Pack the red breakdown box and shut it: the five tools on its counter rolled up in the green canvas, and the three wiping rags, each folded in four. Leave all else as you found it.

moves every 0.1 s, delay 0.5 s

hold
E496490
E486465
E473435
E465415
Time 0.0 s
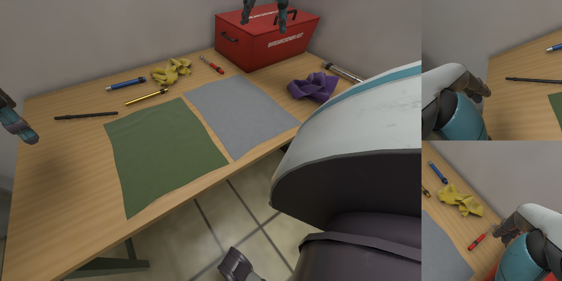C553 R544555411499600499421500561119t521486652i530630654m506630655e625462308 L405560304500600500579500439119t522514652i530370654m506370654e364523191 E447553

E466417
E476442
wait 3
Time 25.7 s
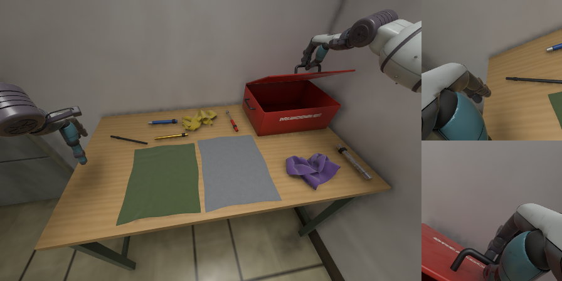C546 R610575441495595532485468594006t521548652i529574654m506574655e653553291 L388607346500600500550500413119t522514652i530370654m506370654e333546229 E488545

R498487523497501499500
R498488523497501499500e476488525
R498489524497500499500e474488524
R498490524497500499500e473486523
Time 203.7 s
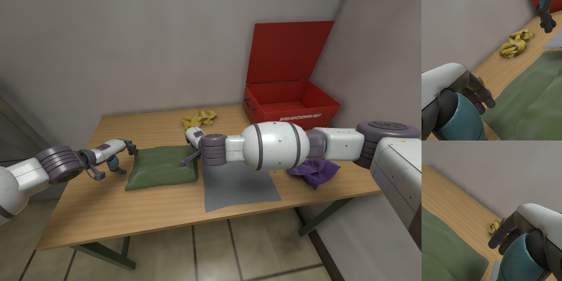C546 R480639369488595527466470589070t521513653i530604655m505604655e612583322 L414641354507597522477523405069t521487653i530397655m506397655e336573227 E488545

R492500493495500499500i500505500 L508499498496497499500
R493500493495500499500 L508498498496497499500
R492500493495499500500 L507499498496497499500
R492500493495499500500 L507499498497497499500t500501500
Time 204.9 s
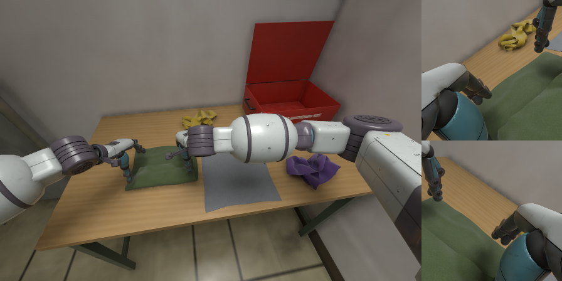C546 R471640359488599506465490593116t521490653i530626655m506626655e604582327 L423640351510599508492508401116t521510653i530374655m506374655e339576235 E488545

R492501494 L508501497
R493502495 L507501498
R494504495 L506504497
R494504496 L506504498
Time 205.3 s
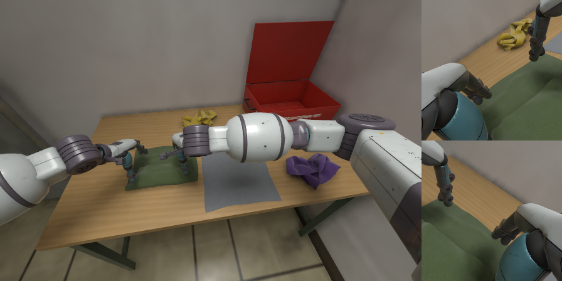C546 R468640356488599502465494593116t521490653i530626655m506626655e600582328 L426640350511599505494506400116t521510653i530374655m506374655e339577236 E488545

R495506496499500500500 L505505498
R495506496 L505504498
R495506496 L505505498499500500500
R495506496 L505505498
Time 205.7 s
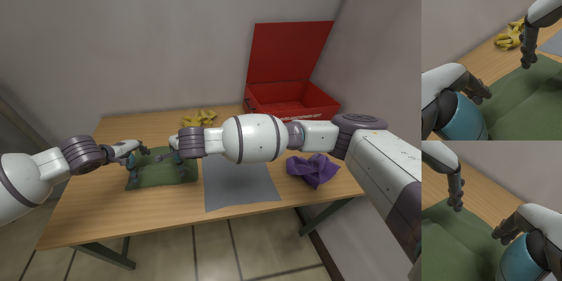C546 R465640353488599501465495593116t521490653i530626655m506626655e598583329 L429640349511599505494505400116t521510653i530374655m506374655e340577238 E488545

R495506497 L505506498
R496507497 L504505498
R496505497 L504504498
R497504498 L503503499
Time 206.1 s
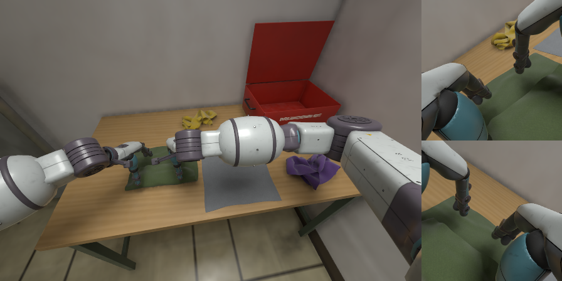C546 R463642352488599500465495593116t521490653i530626655m506626655e595585329 L431642348511599504494505400116t521510653i530374655m506374655e341578238 E488545

R498502499
L501501500
hold
hold
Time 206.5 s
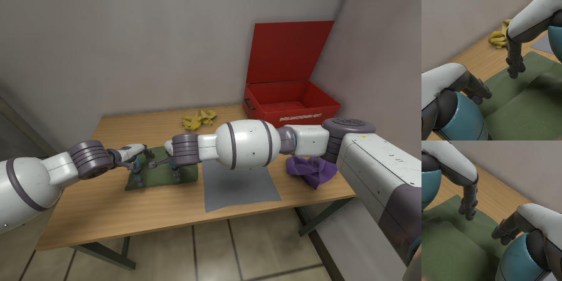C546 R461645350488599500465495593116t521490653i530626655m506626655e593587329 L433644347511599504494504400116t521510653i530374655m506374655e341580239 E488545

R500503499 L500503500
R500507499 L500507500
R500511500e499502499 L500511499
R500513500 L500513499
R500514501 L500514500
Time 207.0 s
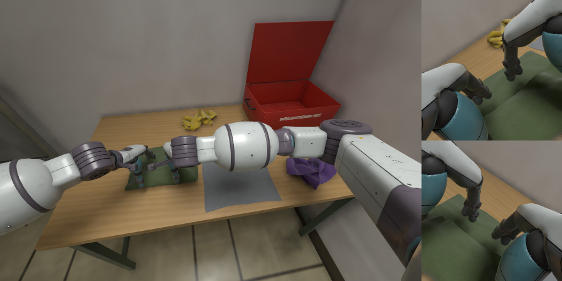C546 R460646350488599500465495593116t521490653i530626655m506626655e593588329 L434645347511599504494504400116t521510653i530374655m506374655e342580240 E488545

R500515500 L500515500
R500511501 L500512500
R500508500 L500509499
R500505500
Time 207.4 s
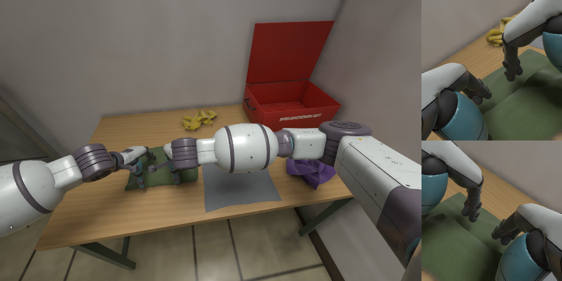C546 R460648350488599500465495593116t521490653i530626655m506626655e592589329 L434647347511599503494504400116t521510653i530374655m506374655e342582239 E488545

hold
hold
hold
R501500499t500502501i500498500m500498500 L500500499t500497501i500501500m500502500
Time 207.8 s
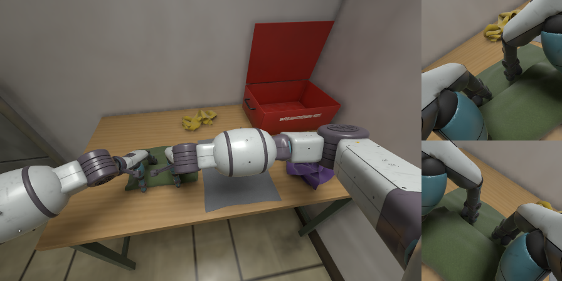C546 R460654350488599500465495593116t521490653i530626655m506626655e592591328 L434653347511599503494504400116t521510653i530374655m506374655e343584239 E488545

R501499498t500504501i499500500m500499500 L500500498i500499500m500500499
R501499497t500512502i499496501m500497500 L500500497t500490502i500504501m500502500
R500499496t500502500i500503499 L500500497t500499500i500498499
R500500496t500501499i500500499m500496500 L501500497t500499499i500499499m500505500
R500500497501500500500t500500499i500498499m500496500 L501500496501500500500t500501499i500493498
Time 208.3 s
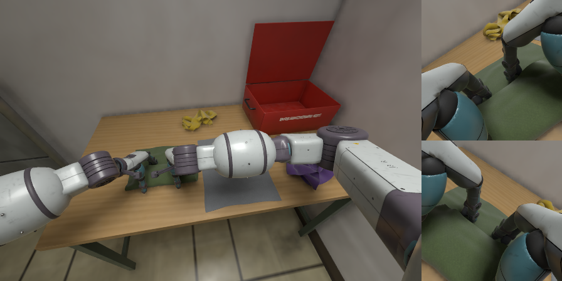C546 R460655350488599500465495593116t521490653i530626655m506626655e592592327 L434654346511599504494504400116t521510653i530374655m506374655e343585239 E488545

R500500497t500504499m500496500 L501500496t500498499m500504500
R500501497t500501499i500496500m500495500 L501501496t500497500m500505500
R500501497t500503500i500501500m500495500e500498501 L501500498t500496500m500505500
R501501497t500504500m500495500e501497501 L500500497t500495500m500499500
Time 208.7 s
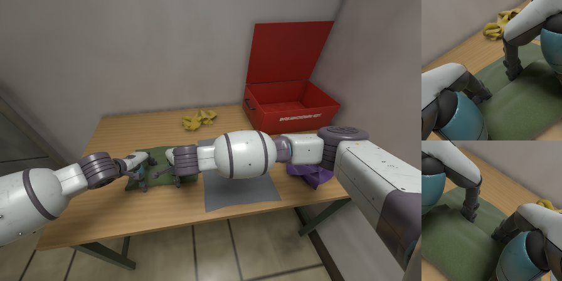C546 R460655349488599500465495593106t521497654i529623656m506623655e593592327 L434654346511599504494504400105t522503655i529379656m506376655e343585238 E488545

R501500497m500501500 L500500497m500498500
R501500496t500504500 L500500497t499496500
Rt500505501i500495501m500497500 L501500498t500497500i500503501m500503500
Rt500513501i500489502m500492500 Lt500490501i500508502m500506500
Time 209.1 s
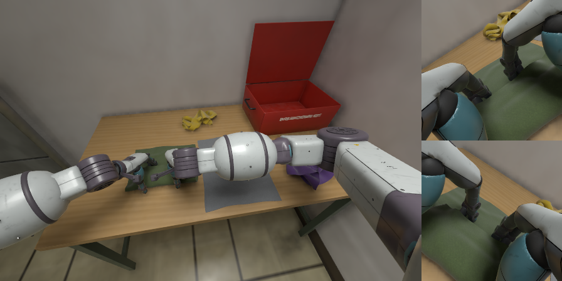C546 R460655348488599501465494593101t522499653i529621655m506618655e593593327 L434654344511599505494505400105t522503653i530373654m506381655e342585237 E488545

Rt501520500i500484502m500490500 Lt501481500i500514503m500509500
Rt500513500i500490501m500494500 Lt501477500i500515503m500510500
Rt500508500i500494501m500496500 Lt501480498i500513501m500510499
Rt499503500i500498500m500497500 Lt500480498i500513501
